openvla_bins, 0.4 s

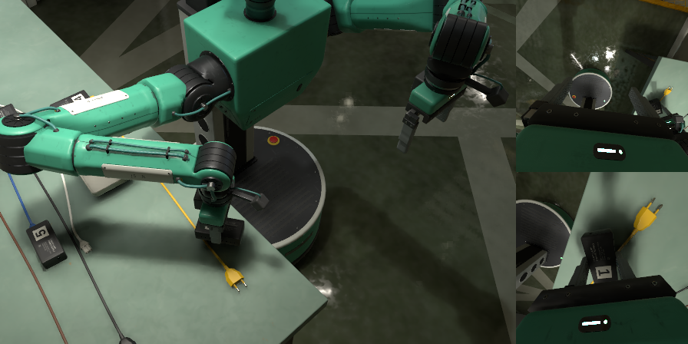R -83 118 1099, -2 61 79, -19 77 -60, 49. L 314 -80 969, -1 61 80, -75 53 -41, 110. Camera 994, 1 -61 -79

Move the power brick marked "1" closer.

143 133 147 128 123 120 91 128 128 128 128 128 128 255
